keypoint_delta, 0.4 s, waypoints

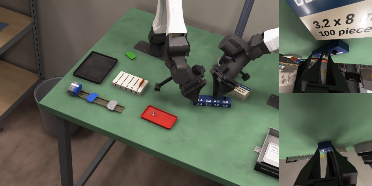R 279 1177 1273, 71 71 -2, 3 0 100, 40. L 363 1170 1278, -58 75 -30, 45 -1 -89, 18. Camera 1204, 4 68 74, 100 -6 0

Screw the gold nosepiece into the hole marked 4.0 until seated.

R500500500500500510500500490 L500500501494500512508500480
